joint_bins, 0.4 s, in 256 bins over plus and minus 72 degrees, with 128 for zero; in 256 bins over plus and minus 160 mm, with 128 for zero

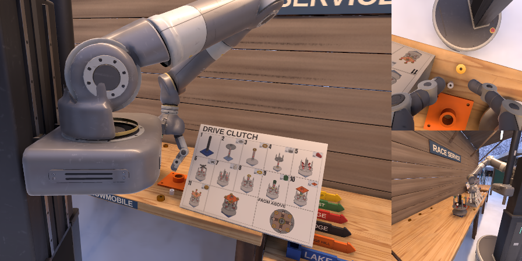R joints -19 61 63 123 -84 72 -60, 179 356 135, -6 -21 -98, -96 27 0, 37, tips 0 -31 176, 30 125 157, 0 29 178, -30 122 159. Torso joints 874. Base. Camera 172 -490 496, 12 96 -27, 99 -11 5

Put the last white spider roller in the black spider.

120 139 116 119 118 124 124 62 128 128 128 128 128 128 128 128 128 128 128 128 128 128 128 128
